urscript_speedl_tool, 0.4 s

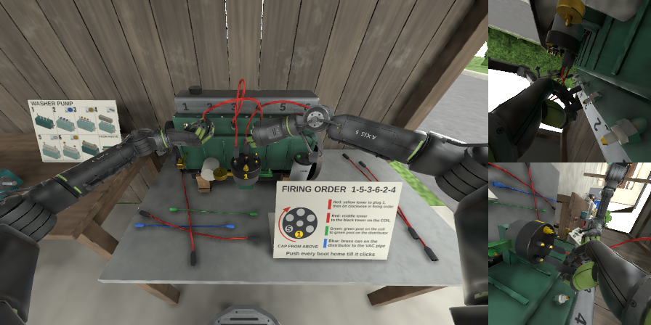R 44 320 490, -28 55 79, -91 11 -40, 11, tips 19 33 124, 25 62 126, 5 57 126, -10 43 56, -22 42 51. L -136 282 536, 56 -36 75, -81 -43 40, 13, tips 15 -33 124, 24 -61 125, 6 -62 125, -10 -43 56, -22 -42 51. Base. Head 0 41. Camera 675, 0 66 75, 100 0 0

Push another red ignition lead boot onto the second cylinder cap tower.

speedl(in_tool([0.000, 0.000, 0.000, 0.00, 0.00, 0.00]), a=5) # right
rq_move(255) # right
set_thumb([0.000, 0.000, 0.000]) # right
set_index([0.000, 0.000, 0.000]) # right
set_middle([0.000, 0.000, 0.000]) # right
set_ring([0.000, 0.000, 0.000]) # right
set_little([0.000, 0.000, 0.000]) # right
speedl(in_tool([-0.001, -0.001, 0.005, 0.01, 0.06, -0.04]), a=5) # left
rq_move(255) # left
set_thumb([0.000, 0.000, 0.000]) # left
set_index([0.000, 0.000, 0.000]) # left
set_middle([0.000, 0.000, 0.000]) # left
set_ring([0.000, 0.000, 0.000]) # left
set_little([0.000, 0.000, 0.000]) # left
set_base([0.000, 0.000, 0.000])
set_head([0.00, 0.00])
